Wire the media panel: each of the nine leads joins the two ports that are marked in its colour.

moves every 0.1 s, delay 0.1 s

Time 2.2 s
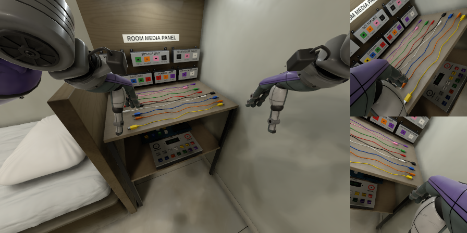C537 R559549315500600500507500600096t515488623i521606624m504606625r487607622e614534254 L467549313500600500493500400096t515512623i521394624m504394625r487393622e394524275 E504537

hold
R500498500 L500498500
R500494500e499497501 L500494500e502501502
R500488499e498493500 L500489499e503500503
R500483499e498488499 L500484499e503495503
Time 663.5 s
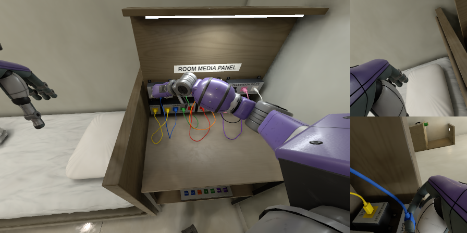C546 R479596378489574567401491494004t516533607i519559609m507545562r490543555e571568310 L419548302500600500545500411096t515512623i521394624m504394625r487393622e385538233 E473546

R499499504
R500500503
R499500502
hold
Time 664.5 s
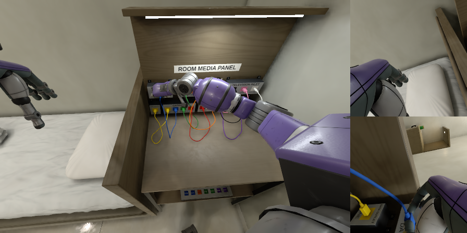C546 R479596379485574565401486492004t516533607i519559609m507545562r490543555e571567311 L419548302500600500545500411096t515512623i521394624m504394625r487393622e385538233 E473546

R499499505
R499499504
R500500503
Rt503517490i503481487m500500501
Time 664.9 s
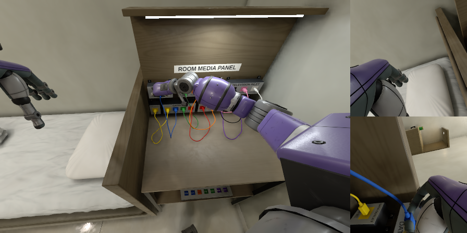C546 R479596381485574565401486492004t517533607i519559609m507545562r490543555e570567311 L419548302500600500545500411096t515512623i521394624m504394625r487393622e385538233 E473546

Rt504520489i504479485
Rt504522486i504477482
Rt505525484i506475480
Rt505527481i507473477
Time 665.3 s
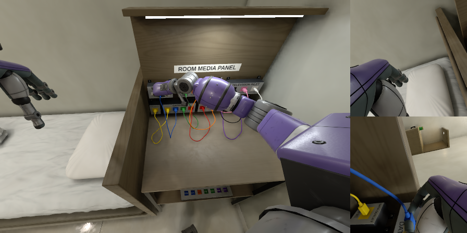C546 R479596381485574565401486492004t517533607i518559609m507545563r490543555e570567311 L419548302500600500545500411096t515512623i521394624m504394625r487393622e385538233 E473546

Rt505528480i507472476
R501500503
R502500504
R502500505
R502500507
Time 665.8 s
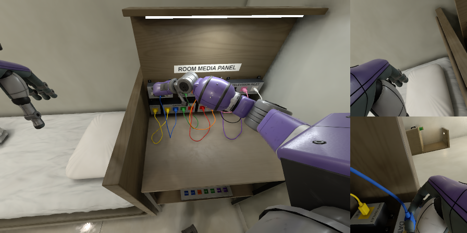C546 R479596381484574565401486492004t517534607i518560609m507545563r490543555e570567311 L419548302500600500545500411096t515512623i521394624m504394625r487393622e385538233 E473546

R502500508
R502500509
R502500508
R502500508
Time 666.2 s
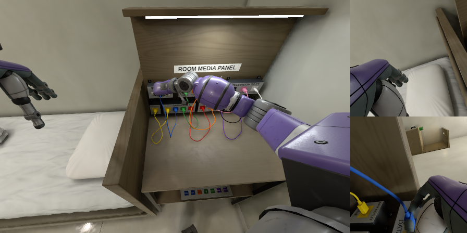C546 R479596383484574565401486492004t518534606i518560609m507545563r490543555e569567312 L419548302500600500545500411096t515512623i521394624m504394625r487393622e385538233 E473546

hold
hold
hold
hold
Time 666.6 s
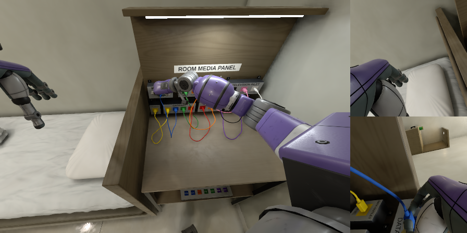C546 R479596384484574565401486492004t518534606i518560609m507545563r490543555e569567312 L419548302500600500545500411096t515512623i521394624m504394625r487393622e385538233 E473546

hold
hold
R502500504t503527481i507471474
hold
R502501505
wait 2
R501500503t502521487i505476482
R501500501t500508496i501490495
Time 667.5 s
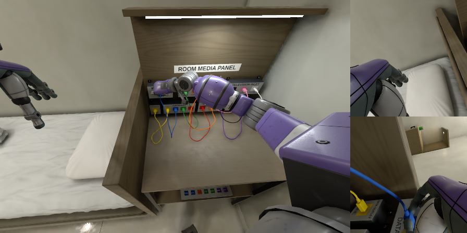C546 R479596384484574565401486492004t518534606i518560609m507545563r490543555e569567312 L419548302500600500545500411096t515512623i521394624m504394625r487393622e385538233 E473546

R501500500t500499500i500501500
R501500500t500499500
Rt500498500i500503500
Rt500497500i500503500
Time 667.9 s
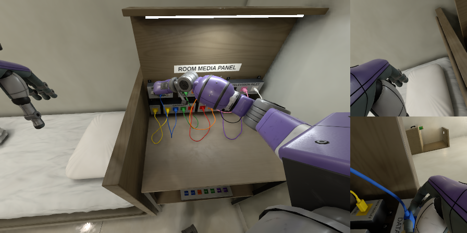C546 R479596383485574566401486492006t518533606i518562609m507545563r490543555e569567312 L419548302500600500545500411096t515512623i521394624m504394625r487393622e385538233 E473546

Rt500495500i500504499
Rt500497500i500503500
Ri500502499m500499505r500498505
Ri499500499m500499506r500499505
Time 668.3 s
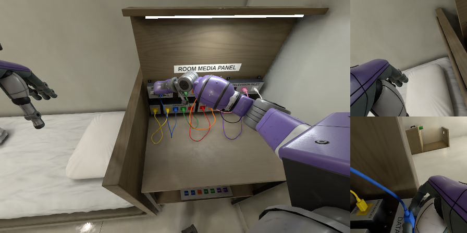C546 R479596383485574565401486492012t518529606i518566609m507545563r490543555e569567312 L419548302500600500545500411096t515512623i521394624m504394625r487393622e385538233 E473546

R500500499m500500506r500499505
R500501494t499500500m499500506r500499506
R500502488i500499500m499499505
R501502488m500499504r500499504
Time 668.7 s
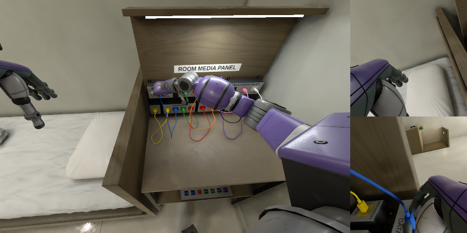C546 R479596381485574565401486492011t518529606i517566608m506544572r490540564e570567311 L419548302500600500545500411096t515512623i521394624m504394625r487393622e385538233 E473546

R501501491m500500502
R500500496r500500501
hold
hold
